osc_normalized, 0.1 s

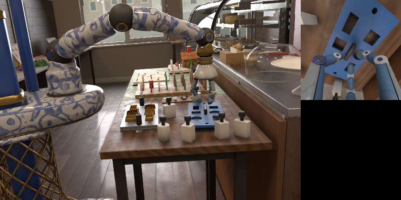R 553 -324 82, 0 0 -100, 82 -58 0, 33, tips 0 -25 147, 21 12 146, -22 12 146. Base. Camera -132 -1203 411, 42 86 -27, 89 -46 -7

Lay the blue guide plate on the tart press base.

[-0.002, 0.000, -0.057, 0.000, 0.000, 0.000, 0.53, 0.000, 0.000, 0.000, 0.000, 0.000, 0.000, 0.000, 0.000, 0.000, 0.000, 0.000, 0.000]
